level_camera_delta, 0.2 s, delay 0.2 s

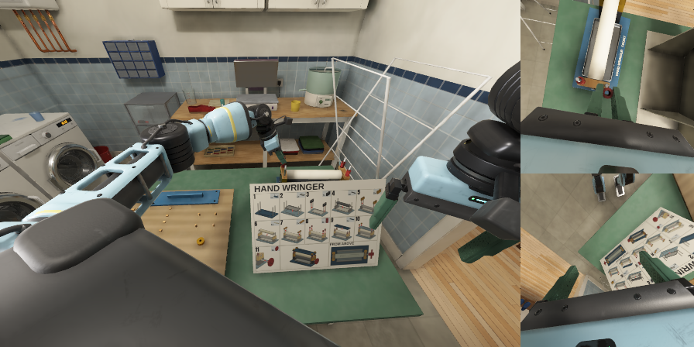R 248 248 146, 0 100 0, -89 0 46, 110. L 93 411 583, 48 87 1, -1 1 -100, 16. Base. Head 27 40. Camera 1441, 0 64 77, 100 0 0

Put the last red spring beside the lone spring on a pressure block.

R501500500 L515510500500500500491 B500500500
